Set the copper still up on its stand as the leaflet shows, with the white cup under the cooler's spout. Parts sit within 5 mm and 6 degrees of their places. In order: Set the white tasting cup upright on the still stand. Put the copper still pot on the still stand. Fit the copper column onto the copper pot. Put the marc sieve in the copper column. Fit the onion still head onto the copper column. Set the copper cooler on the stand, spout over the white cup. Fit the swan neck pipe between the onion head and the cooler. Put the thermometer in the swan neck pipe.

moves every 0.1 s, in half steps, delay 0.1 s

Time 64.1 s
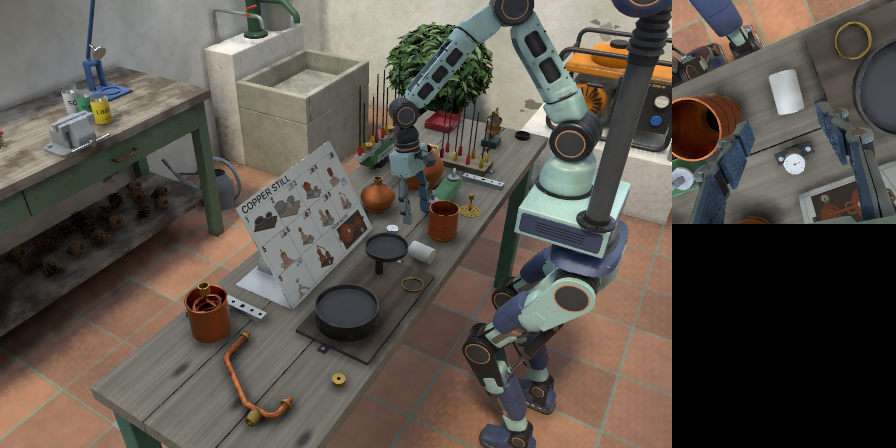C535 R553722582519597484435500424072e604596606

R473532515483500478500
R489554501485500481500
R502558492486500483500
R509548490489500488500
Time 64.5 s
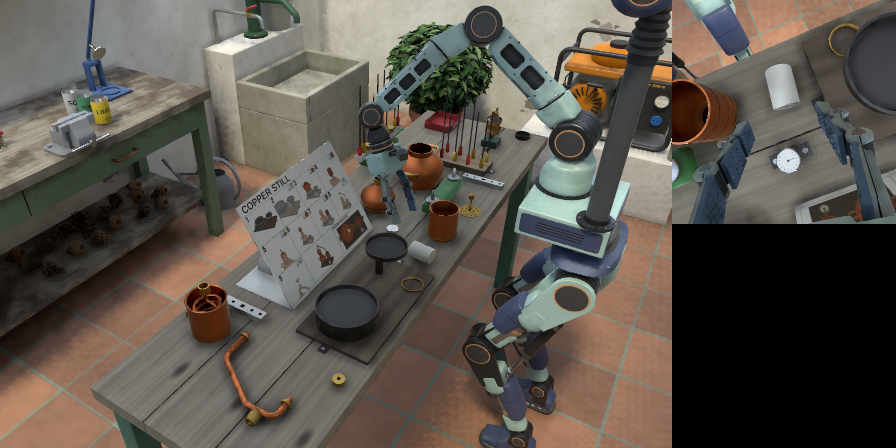C535 R547728586534589471435500424072e592611616

R506528493495502494500
hold
R500500500500500500500
hold
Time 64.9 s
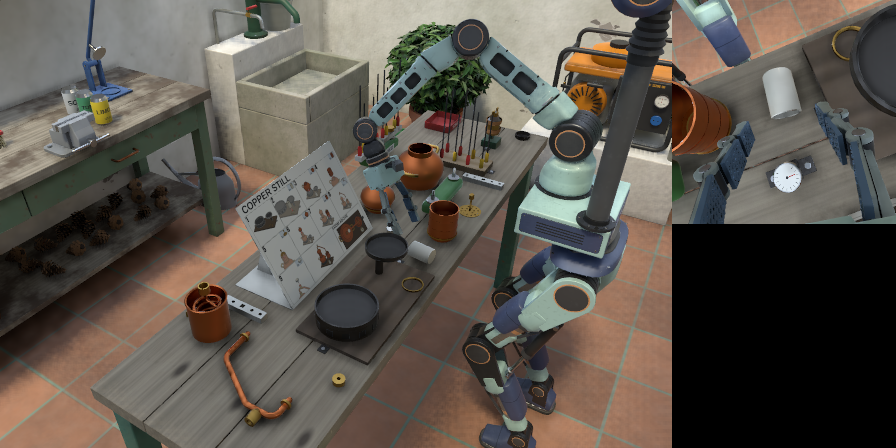C535 R548735585539586467435501424072e587618618

hold
R500488500503500503500
R500476500505500506500
R501460498507500511500
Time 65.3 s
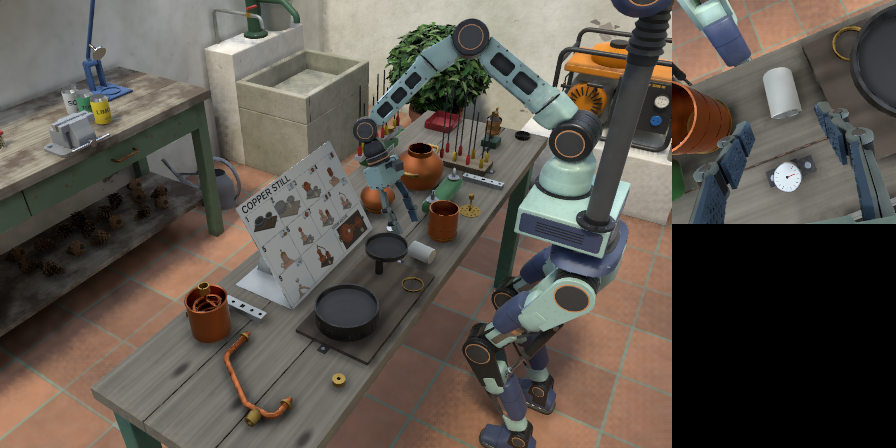C535 R548734585539586467435501424072e588617618

R502446499511500514500
R508438494516500517500e555430470
R512442489517498520500
R519464487516498517500
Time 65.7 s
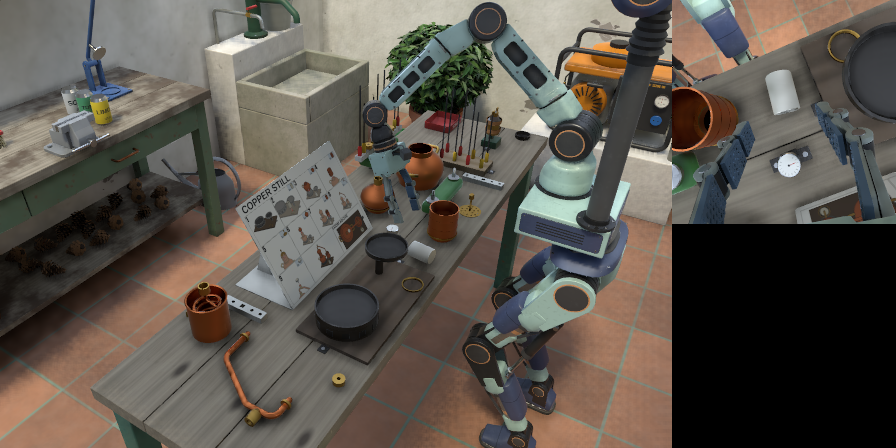C535 R548723584530592474435500424072e597605613

R524494482513500514500
R531520474514500517500
R539534466519500520500
R544546463520500523500
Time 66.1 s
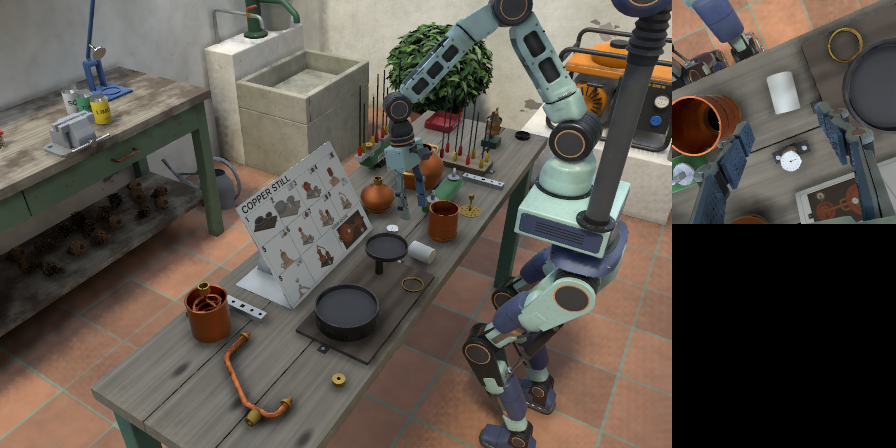C535 R553720580517597485435500424072e606594604

R539554468518500522500
R523550480512498516500
R509542490507498511500
R502524499505500506500
